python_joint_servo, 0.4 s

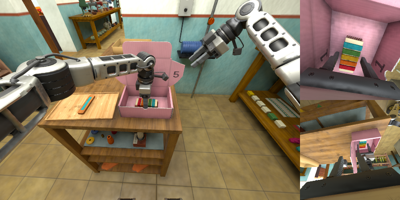R joints 80 32 -48 58 93 -94 -65, 594 -189 215, 13 60 -79, -99 6 -12, 40. L joints 87 6 -97 58 -89 82 -42, 536 17 33, 0 0 -100, -100 8 0, 66. Torso joints 328. Base. Head 0 43. Camera 123 0 426, 73 0 -68, 0 -100 0
right.servo_j([1.388, 0.566, -0.831, 1.020, 1.632, -1.643, -1.127])
right.gripper.move(0.040)
left.servo_j([1.515, 0.099, -1.700, 1.018, -1.548, 1.426, -0.732])
left.gripper.move(0.066)
torso.move(0.328)
base.move(0.000, 0.000, 0.000)
head.move(-0.001, 0.752)

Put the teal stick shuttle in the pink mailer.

left.servo_j([1.642, 0.147, -1.638, 1.097, -1.483, 1.550, -0.702])
left.gripper.move(0.061)
head.move(-0.003, 0.750)
